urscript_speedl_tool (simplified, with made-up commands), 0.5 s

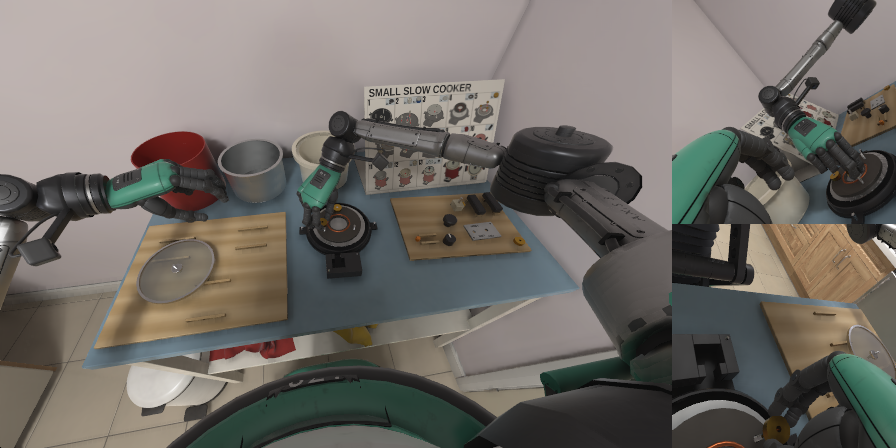R -29 438 355, 1 100 0, -64 0 -77, 17, tips 15 31 124, 24 63 126, 6 63 125, -10 43 56, -22 41 51. L -236 315 290, 51 81 28, -72 58 -38, 46, tips 15 -16 125, 24 -77 125, 6 -77 125, -10 -40 66, -21 -39 60. Base. Head -9 48. Camera 513, 1 79 62, 100 -1 0

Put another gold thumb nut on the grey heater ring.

right: speedl(in_tool([0.005, -0.006, 0.018, -0.05, 0.04, 0.00]), a=5)
right: rq_move(249)
right: set_thumb([0.000, 0.000, 0.000])
right: set_index([0.000, 0.000, 0.000])
right: set_middle([0.000, 0.000, 0.000])
right: set_ring([0.000, 0.000, 0.000])
right: set_little([0.000, 0.000, 0.000])
left: speedl(in_tool([0.000, 0.000, 0.000, 0.00, 0.00, 0.00]), a=5)
left: rq_move(133)
left: set_thumb([0.000, 0.000, 0.000])
left: set_index([0.000, 0.000, 0.000])
left: set_middle([0.000, 0.000, 0.000])
left: set_ring([0.000, 0.000, 0.000])
left: set_little([0.000, 0.000, 0.000])
set_base([0.000, 0.000, 0.000])
set_head([0.00, 0.00])
